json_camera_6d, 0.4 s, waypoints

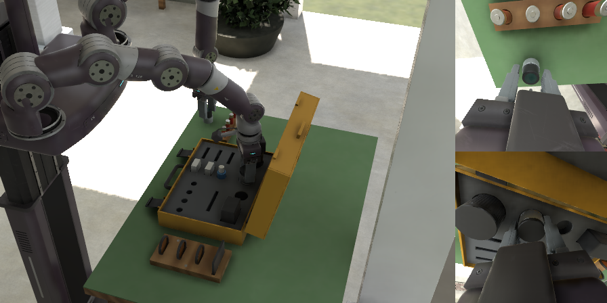R 57 59 1657, 0 78 63, 20 62 -76, 45. L -67 -137 1941, 1 77 64, -55 54 -64, 42. Base. Camera 1177, 0 -77 -64
{"right": {"position": [0.057, 0.059, 1.657], "rotation": [0.980, -0.123, 0.156, 0.198, 0.618, -0.761], "gripper": 0.045}, "left": {"position": [-0.067, -0.137, 1.941], "rotation": [0.835, 0.346, -0.427, -0.550, 0.537, -0.640], "gripper": 0.042}, "base": [0.000, 0.000, 0.000]}

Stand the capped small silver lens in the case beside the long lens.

{"right": {"position": [0.057, 0.062, 1.659], "rotation": [0.980, -0.126, 0.154, 0.199, 0.618, -0.760], "gripper": 0.039}, "left": {"position": [-0.067, -0.137, 1.941], "rotation": [0.835, 0.346, -0.427, -0.549, 0.538, -0.639], "gripper": 0.042}, "base": [0.000, 0.000, 0.000]}
